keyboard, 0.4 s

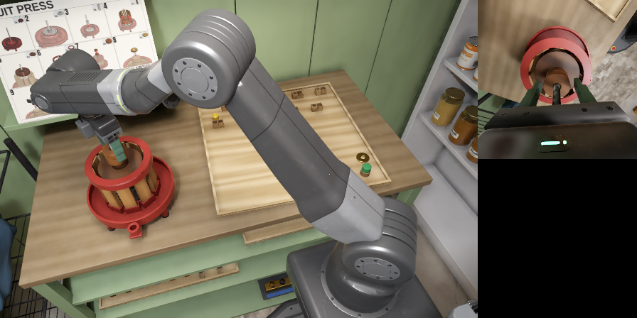R -344 606 580, 0 100 0, 71 0 -71, 66. Base. Camera 833, -4 75 66, 100 5 0

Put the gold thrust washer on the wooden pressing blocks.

> d33 r27 w6
